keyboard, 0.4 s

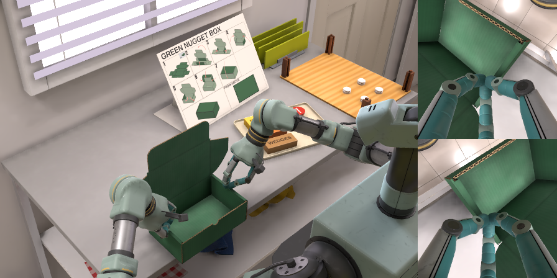R 60 1067 1121, -45 87 -22, -87 -37 33, 0, tips 0 -5 146, 6 5 148, -6 6 147. L -110 1070 971, 27 87 41, 22 36 -91, 0, tips 0 4 144, 7 -6 147, -6 -7 146. Base. Camera 1164, 0 63 78, 100 0 0

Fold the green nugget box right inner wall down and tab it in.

R> a1 r3 w11 z50 thumb 0 22 -20 index -26 -15 -33 middle 25 -15 -32 L> r3 w11 z43 thumb 0 -21 -18 index -26 16 -31 middle 25 15 -30
